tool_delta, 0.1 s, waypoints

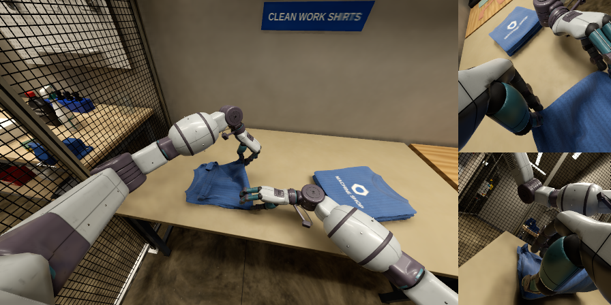R 85 614 347, -69 72 12, -71 -70 12, 49, tips 22 23 154, 30 92 155, 5 93 155. L 85 545 539, -13 99 2, -98 -13 17, 0, tips 22 -41 153, 30 -61 154, 4 -59 154. Base. Head 10 42. Camera 681, 0 67 74, 100 0 0

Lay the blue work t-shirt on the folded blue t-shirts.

R495487489501500500486t500512498i500492499m500495499 L500501499500500500501t504467486i498522490m502509495 E500498
